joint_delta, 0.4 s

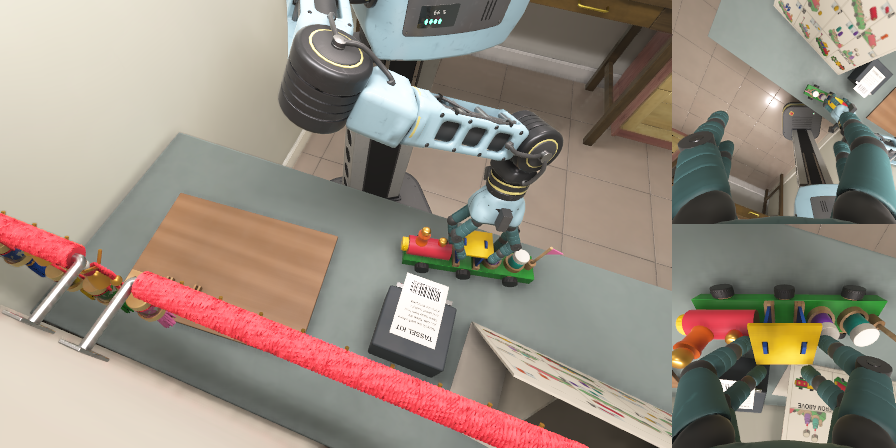R joints 94 17 -110 101 73 -76 20, 465 -33 871, 27 -11 -96, 37 93 0, 66, tips 18 -40 131, 19 43 131, -19 27 130, -19 -28 130. L joints 140 12 -138 41 -35 108 -73, 540 207 1261, 0 0 -100, 0 -100 0, 112, tips 19 66 131, 19 -66 131, -19 -66 131, -19 66 131. Torso joints 684. Base. Camera 694 -369 1463, -49 14 -86, 23 97 3

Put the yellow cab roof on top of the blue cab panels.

R523512521514526483477507t500496500i500503500m500516501r500485501 L501501500503500499501500 B500500500
